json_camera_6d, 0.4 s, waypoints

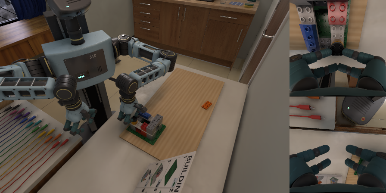R -260 129 686, 2 72 69, 46 -62 63, 32, tips 19 -24 109, 19 24 109, -19 24 109, -19 -24 109. L -68 105 775, 1 70 71, -56 59 -58, 20, tips 19 17 109, 19 -19 109, -19 -6 104, -19 6 104. Base. Camera 1451, -2 -72 -69
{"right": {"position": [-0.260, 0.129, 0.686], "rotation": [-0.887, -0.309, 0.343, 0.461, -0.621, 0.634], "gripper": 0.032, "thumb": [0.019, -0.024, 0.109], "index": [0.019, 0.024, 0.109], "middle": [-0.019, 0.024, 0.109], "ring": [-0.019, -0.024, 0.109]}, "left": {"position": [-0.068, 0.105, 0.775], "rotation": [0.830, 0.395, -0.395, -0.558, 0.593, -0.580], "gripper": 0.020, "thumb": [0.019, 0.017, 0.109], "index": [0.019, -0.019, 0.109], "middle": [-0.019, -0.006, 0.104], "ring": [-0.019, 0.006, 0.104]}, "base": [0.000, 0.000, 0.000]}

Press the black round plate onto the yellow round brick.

{"right": {"position": [-0.260, 0.130, 0.686], "rotation": [-0.883, -0.314, 0.349, 0.469, -0.619, 0.630], "gripper": 0.032, "thumb": [0.019, -0.024, 0.109], "index": [0.019, 0.024, 0.109], "middle": [-0.019, 0.024, 0.109], "ring": [-0.019, -0.024, 0.109]}, "left": {"position": [-0.068, 0.116, 0.786], "rotation": [0.830, 0.390, -0.399, -0.558, 0.590, -0.584], "gripper": 0.005, "thumb": [0.019, 0.009, 0.104], "index": [0.019, -0.006, 0.100], "middle": [-0.019, -0.004, 0.103], "ring": [-0.019, 0.004, 0.103]}, "base": [0.000, 0.000, 0.000]}
